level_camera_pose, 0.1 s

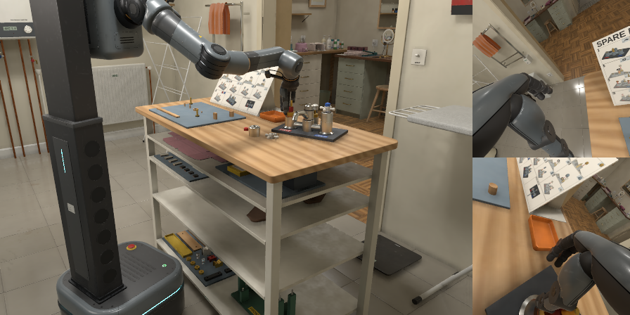R 195 358 1589, 0 100 -2, 10 2 99, 59, tips 14 5 123, 27 80 125, 6 80 124, -13 40 67. L -316 71 2124, 0 100 0, -47 0 -88, 96, tips 17 13 122, 29 -106 123, 6 -107 125, -18 -107 121. Base. Camera 1288, 0 34 94, 100 1 0
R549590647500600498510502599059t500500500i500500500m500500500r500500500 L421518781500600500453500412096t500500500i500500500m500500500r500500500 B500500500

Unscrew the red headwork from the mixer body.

R552589641499600498508502600043t491517498i500499500m500499500r500499500 L420518782501600500454500411096 B500500503
